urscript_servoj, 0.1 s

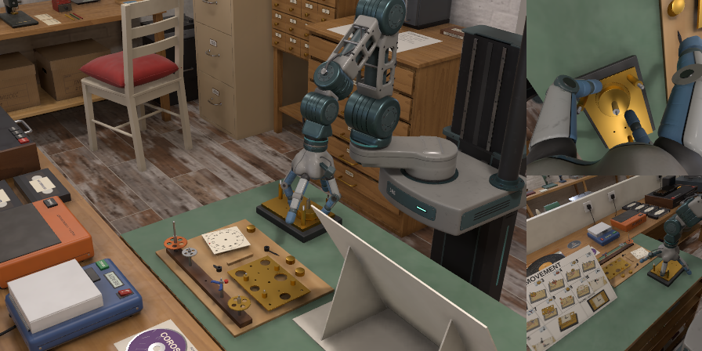R joints 39 -50 -9 147 -2 34 71, 434 -48 873, 13 5 -99, 51 -86 3, 61, tips 0 -40 158, 121 0 140, 0 40 157, -121 0 140. Torso joints 544. Base. Camera 1292 1094 1725, -47 -75 -47, -84 54 -1
servoj([0.6768, -0.8715, -0.1515, 2.5591, -0.0271, 0.5949, 1.2398])
rq_move(158)
set_thumb([0.000, -0.040, 0.158])
set_index([0.121, 0.000, 0.140])
set_middle([0.000, 0.040, 0.157])
set_ring([-0.121, 0.000, 0.140])
set_torso([0.544])
set_base([0.000, 0.000, 0.0000])

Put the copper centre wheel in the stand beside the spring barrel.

rq_move(157)
set_thumb([0.000, -0.041, 0.158])
set_index([0.123, 0.000, 0.139])
set_middle([0.000, 0.041, 0.157])
set_ring([-0.123, 0.000, 0.139])
set_base([0.000, 0.000, -0.0001])
